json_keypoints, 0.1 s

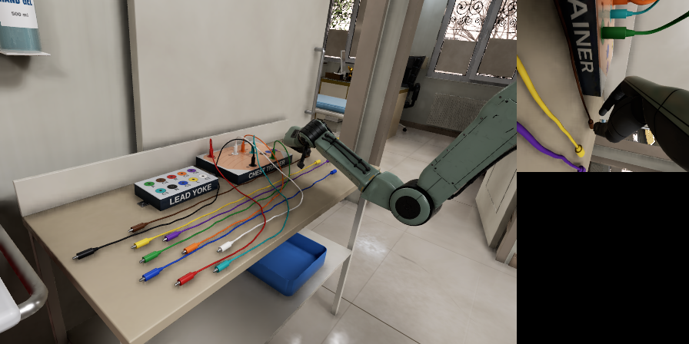R 741 -30 37, 28 -77 -57, 96 27 10, 7, tips 20 37 148, 21 75 150, 8 53 89, -14 49 80. Base. Camera -114 749 424, 76 -52 -40, -53 -85 9
{"arm": {"points": [707.2, 61.7, 105.6, 728.1, -34.2, 35.3, 754.2, -26.8, 38.2], "thumb": [19.8, 37.4, 148.1], "index": [21.2, 75.0, 149.8], "middle": [8.0, 52.6, 89.1], "ring": [-13.7, 48.6, 79.7]}, "base": [0.0, 0.0, 0.000]}

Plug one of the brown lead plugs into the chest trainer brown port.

{"arm": {"points": [709.4, 55.6, 100.6, 730.1, -40.3, 30.2, 756.6, -32.7, 33.1], "thumb": [19.9, 37.2, 148.1], "index": [21.8, 75.7, 149.8], "middle": [8.0, 52.7, 88.9], "ring": [-13.7, 48.5, 79.0]}}
